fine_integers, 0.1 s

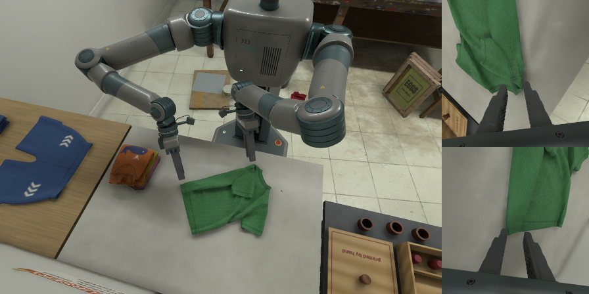R 561 -203 67, 49 29 -82, 71 41 57, 30. L 418 41 67, 49 28 -82, -72 -40 -57, 30. Base. Camera 882 56 875, -50 -15 -85, -25 97 -2
56124,-20315,6706,13779,23767,7456,2985,41836,4138,6702,-22343,13106,-4057,2990,0,0,0

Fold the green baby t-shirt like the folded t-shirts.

56979,-19896,8484,14140,24410,6921,2985,42719,4395,8499,-22380,14404,-3825,2990,3,-5,3
